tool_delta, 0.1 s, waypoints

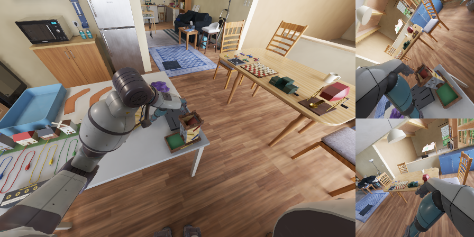R 570 124 255, -37 61 70, 90 5 43, 119, tips 21 -14 152, 30 130 154, 6 130 155. L -45 402 382, -15 94 32, -90 0 -44, 119, tips 18 20 149, 31 -139 150, 6 -145 152. Base. Head -4 48. Camera 731, 0 75 67, 100 0 0

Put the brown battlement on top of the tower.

done
